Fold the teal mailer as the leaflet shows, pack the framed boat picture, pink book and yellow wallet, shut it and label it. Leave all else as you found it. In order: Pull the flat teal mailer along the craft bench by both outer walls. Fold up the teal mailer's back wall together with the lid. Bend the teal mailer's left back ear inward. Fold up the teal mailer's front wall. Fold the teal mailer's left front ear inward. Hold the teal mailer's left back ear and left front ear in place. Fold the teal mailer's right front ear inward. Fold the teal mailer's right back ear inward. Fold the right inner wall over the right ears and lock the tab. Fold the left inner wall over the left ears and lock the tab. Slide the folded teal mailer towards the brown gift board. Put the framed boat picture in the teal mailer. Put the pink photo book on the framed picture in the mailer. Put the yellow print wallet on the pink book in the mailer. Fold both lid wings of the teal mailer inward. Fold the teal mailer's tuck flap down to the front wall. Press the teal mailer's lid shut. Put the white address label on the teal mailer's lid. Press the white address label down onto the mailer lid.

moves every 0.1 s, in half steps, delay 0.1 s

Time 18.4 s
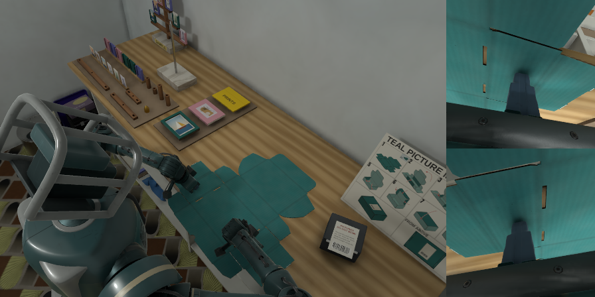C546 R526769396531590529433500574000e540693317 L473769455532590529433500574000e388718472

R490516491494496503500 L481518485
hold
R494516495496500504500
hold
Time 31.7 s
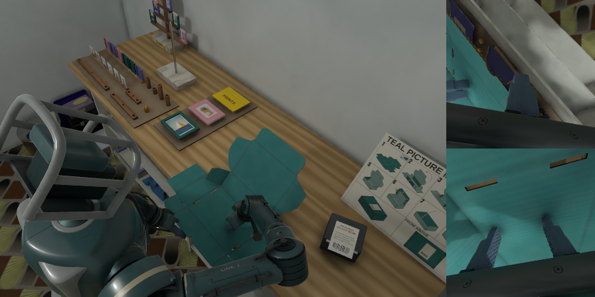C546 R512770417478594527422500438060e538678340 L467773406563577494432559543000e371740452

L539426525524520506500
L552436532529526510500e601478535
L561454537530530511500e601468535
L568470541529532513500e588462532
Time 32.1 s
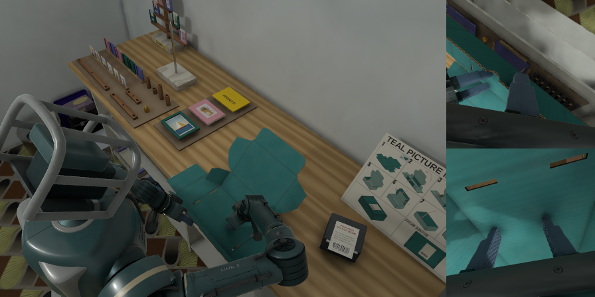C546 R512770417478594527422500438060e538678340 L475759411557582499437545563000e386738458

L563486541522526509500
L550502540512514505500
L532510530
L519508518
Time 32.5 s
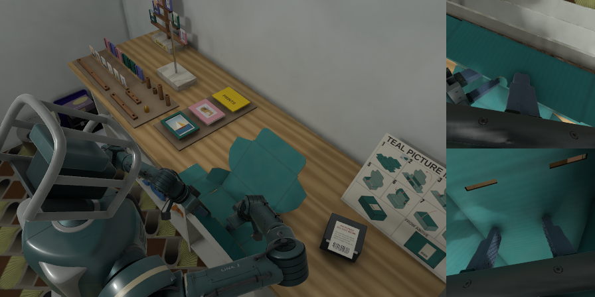C546 R512770417478594527422500438060e538678340 L486758418552585501445533577000e400732462

L494498500498502496500
L465488482494502492500
L442494474490504488500
L434508474485504486500
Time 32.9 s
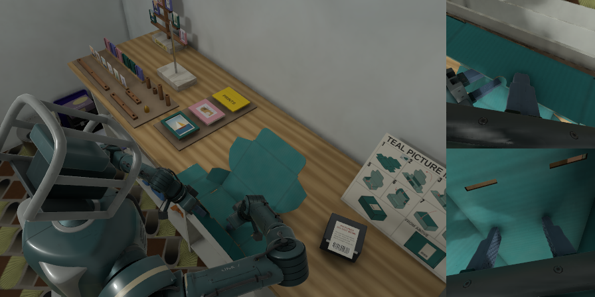C546 R512770417478594527422500438060e538678340 L482756416556583498448538576000e397732463

L448510482488504489500
L477506492494502495500
L496502499
hold
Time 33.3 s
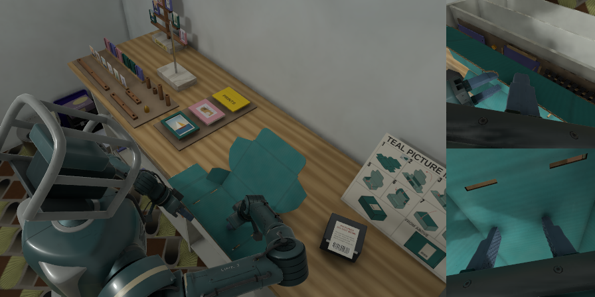C546 R512770417478594527422500438060e538678340 L473758413561579491452546575000e382732463

hold
R498516496499500499540 L496504504497500500500
R494486495499500499540 L461516519493504496500
R484452491497500497540 L421526539486506492500e362418523
